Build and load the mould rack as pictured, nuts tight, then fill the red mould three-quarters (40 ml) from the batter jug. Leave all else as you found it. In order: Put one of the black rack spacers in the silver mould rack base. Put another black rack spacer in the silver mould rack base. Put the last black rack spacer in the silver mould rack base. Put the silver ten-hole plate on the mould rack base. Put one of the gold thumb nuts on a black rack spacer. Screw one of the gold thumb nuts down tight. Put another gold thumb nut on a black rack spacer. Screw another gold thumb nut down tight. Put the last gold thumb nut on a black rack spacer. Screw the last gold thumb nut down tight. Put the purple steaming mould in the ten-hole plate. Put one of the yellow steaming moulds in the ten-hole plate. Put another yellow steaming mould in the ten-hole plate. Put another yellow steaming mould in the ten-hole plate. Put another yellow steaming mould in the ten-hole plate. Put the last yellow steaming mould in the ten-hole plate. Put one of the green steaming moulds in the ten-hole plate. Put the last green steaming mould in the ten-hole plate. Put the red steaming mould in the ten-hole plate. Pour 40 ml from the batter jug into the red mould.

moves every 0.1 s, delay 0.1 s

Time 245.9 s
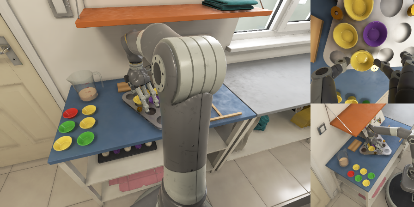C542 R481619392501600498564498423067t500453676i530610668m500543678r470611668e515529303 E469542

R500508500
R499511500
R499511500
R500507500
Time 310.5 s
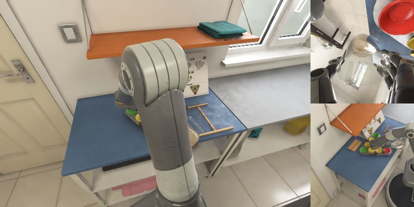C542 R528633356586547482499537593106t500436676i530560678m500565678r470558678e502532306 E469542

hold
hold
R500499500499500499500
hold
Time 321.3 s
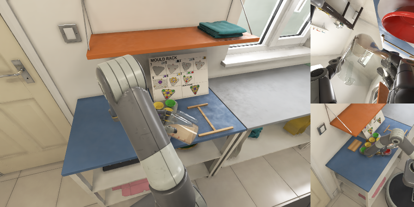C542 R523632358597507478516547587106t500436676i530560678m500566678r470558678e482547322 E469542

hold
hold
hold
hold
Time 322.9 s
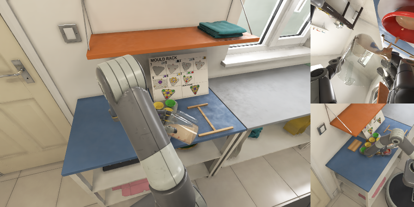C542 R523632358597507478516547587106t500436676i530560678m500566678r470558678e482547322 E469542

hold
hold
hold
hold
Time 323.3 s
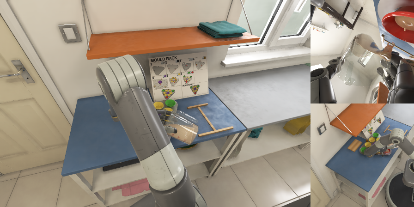C542 R523632358597507478516547587106t500436676i530560678m500566678r470558678e482547322 E469542

hold
hold
hold
hold
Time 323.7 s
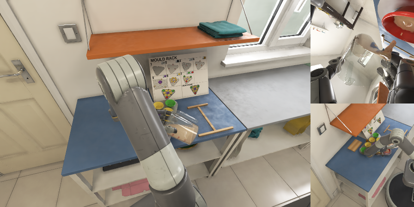C542 R523632358597507478516547587106t500436676i530560678m500566678r470558678e482547322 E469542

hold
hold
hold
hold
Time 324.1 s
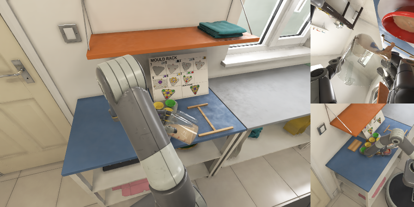C542 R523632358597507478516547587106t500436676i530560678m500566678r470558678e482547322 E469542

hold
hold
hold
hold
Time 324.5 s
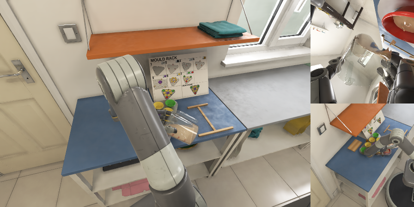C542 R523632358597507478516547587106t500436676i530560678m500566678r470558678e482547322 E469542

hold
hold
hold
hold
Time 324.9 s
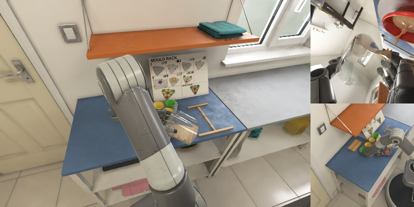C542 R523632358597507478516547587106t500436676i530560678m500566678r470558678e482547322 E469542

hold
hold
hold
hold
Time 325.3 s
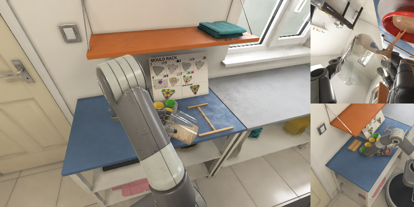C542 R523632358597507478516547587106t500436676i530560678m500566678r470558678e482547322 E469542

hold
hold
hold
hold
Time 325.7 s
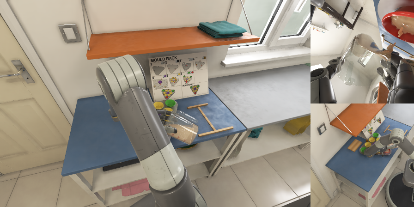C542 R523632358597507478516547587106t500436676i530560678m500566678r470558678e482547322 E469542

hold
hold
hold
hold
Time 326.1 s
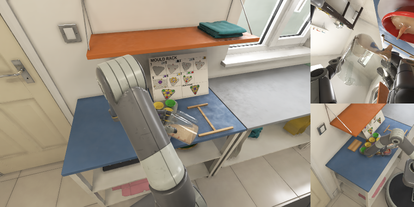C542 R523632358597507478516547587106t500436676i530560678m500566678r470558678e482547322 E469542

hold
hold
hold
hold
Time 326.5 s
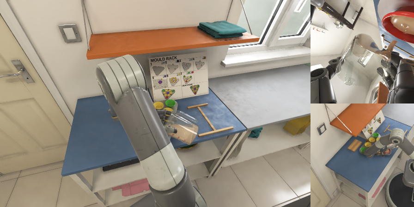C542 R523632358597507478516547587106t500436676i530560678m500566678r470558678e482547322 E469542

hold
hold
hold
hold
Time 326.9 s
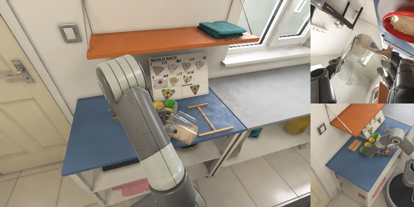C542 R523632358597507478516547587106t500436676i530560678m500566678r470558678e482547322 E469542

hold
hold
hold
hold
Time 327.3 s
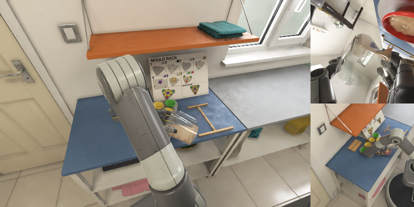C542 R523632358597507478516547587106t500436676i530560678m500566678r470558678e482547322 E469542

hold
hold
hold
hold
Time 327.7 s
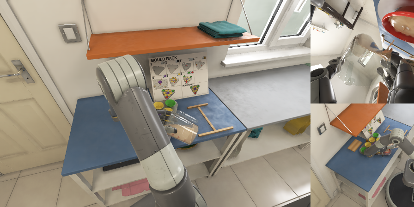C542 R523632358597507478516547587106t500436676i530560678m500566678r470558678e482547322 E469542

hold
hold
hold
hold
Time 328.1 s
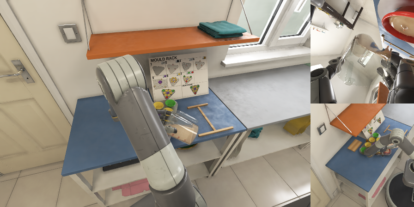C542 R523632358597507478516547587106t500436676i530560678m500566678r470558678e482547322 E469542

hold
hold
hold
hold
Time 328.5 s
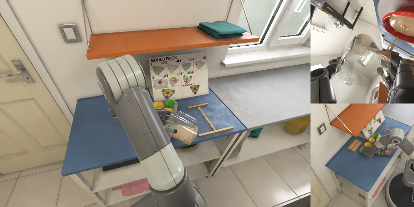C542 R523632358597507478516547587106t500436676i530560678m500566678r470558678e482547322 E469542

hold
hold
hold
hold
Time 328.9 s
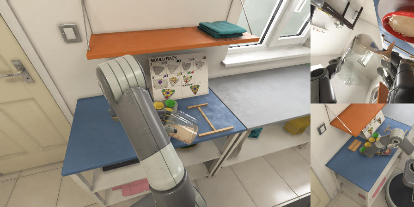C542 R523632358597507478516547587106t500436676i530560678m500566678r470558678e482547322 E469542

hold
hold
hold
hold
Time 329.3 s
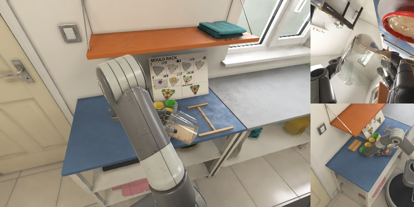C542 R523632358597507478516547587106t500436676i530560678m500566678r470558678e482547322 E469542

hold
hold
hold
hold
